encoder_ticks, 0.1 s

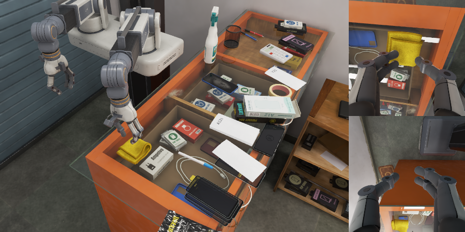R joints -33 103 115 0 -103 -151, 487 115 100, 0 0 -100, -100 -7 0, 30, tips 0 -24 145, 12 23 146, -12 23 146. L joints 31 101 140 -4 -97 59, 524 483 83, 1 10 -100, 2 -99 -10, 32, tips 0 25 146, 12 -24 147, -12 -24 147. Torso joints 715. Camera 986 972 825, -60 -39 -70, -56 83 1
1673,3220,115,2050,875,333,30,0,-24,145,12,23,146,-12,23,146,2406,3192,140,1997,946,2722,32,0,25,146,12,-24,147,-12,-24,147,715

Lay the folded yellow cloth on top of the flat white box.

1673,3220,115,2050,875,333,30,0,-24,145,12,23,146,-12,23,146,2356,3183,108,1911,1008,2737,32,0,24,146,12,-23,147,-12,-23,147,715
